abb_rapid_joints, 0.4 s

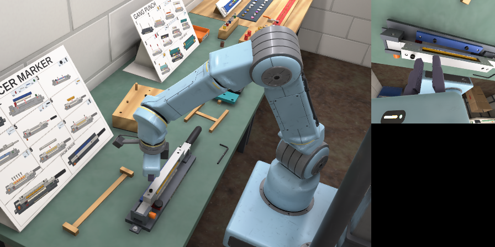R joints -64 28 -42 120 15 49 144, 420 214 967, 0 0 -100, 46 -89 0, 19. Torso joints 519. Base. Camera 85 862 1717, 28 -73 -62, -90 -42 9
MoveAbsJ [-63.7,27.8,-42.2,119.9,14.8,49.0,143.7], vmax, fine, tool0;
g_MoveTo 18.8;
Set_torso [518.8];
Set_base [0.0,0.0,0.0];

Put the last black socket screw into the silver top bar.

MoveAbsJ [-41.7,26.0,-32.2,116.7,7.4,49.5,103.5], vmax, fine, tool0;
